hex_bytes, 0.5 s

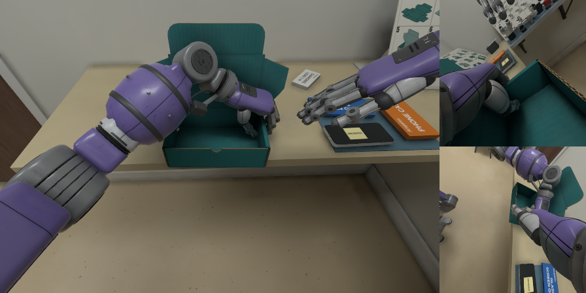R 238 227 242, 19 98 -7, -92 21 35, 30, tips 56 103 74, 27 143 97, 4 153 102, -18 145 97. L 95 357 380, 21 97 8, -98 21 2, 9, tips 17 -37 122, 21 -61 125, 5 -61 124, -13 -61 121. Base. Head 0 47. Camera 1143, 0 73 68, 100 0 0

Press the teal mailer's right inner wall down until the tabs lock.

800800800800800800000623268A6C7B764F93E8015BA92883C665917800800800800800800FFF8057BD7E98008297F37FE81F7FA80B7F9805800800800800800
